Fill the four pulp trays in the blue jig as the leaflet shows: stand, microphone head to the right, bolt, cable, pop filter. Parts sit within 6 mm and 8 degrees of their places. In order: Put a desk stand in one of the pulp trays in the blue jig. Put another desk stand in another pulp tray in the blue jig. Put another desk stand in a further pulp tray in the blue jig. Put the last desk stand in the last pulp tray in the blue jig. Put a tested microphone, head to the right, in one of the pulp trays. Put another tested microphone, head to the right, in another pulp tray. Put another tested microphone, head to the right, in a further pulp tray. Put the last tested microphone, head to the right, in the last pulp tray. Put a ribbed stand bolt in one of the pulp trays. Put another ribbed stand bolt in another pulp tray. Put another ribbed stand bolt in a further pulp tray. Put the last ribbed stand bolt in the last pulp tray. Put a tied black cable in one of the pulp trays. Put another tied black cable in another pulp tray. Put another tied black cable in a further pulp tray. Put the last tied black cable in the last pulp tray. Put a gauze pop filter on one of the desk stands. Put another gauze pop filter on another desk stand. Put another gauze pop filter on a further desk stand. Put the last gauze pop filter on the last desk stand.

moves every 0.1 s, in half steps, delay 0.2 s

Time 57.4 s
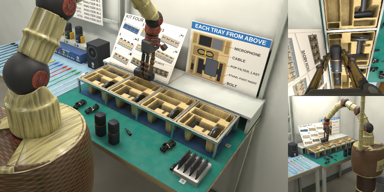C532 R513668577493600505438500421044e468535504

R498496498
hold
R499496496
hold
hold
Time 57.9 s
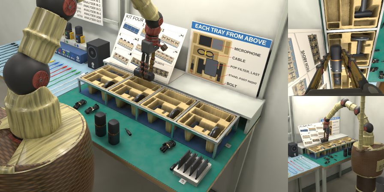C532 R513668577493600505438500421044e469535504

hold
R500514498
R500532500
R500546500
R502546500
R500542498
R501532496502500500513
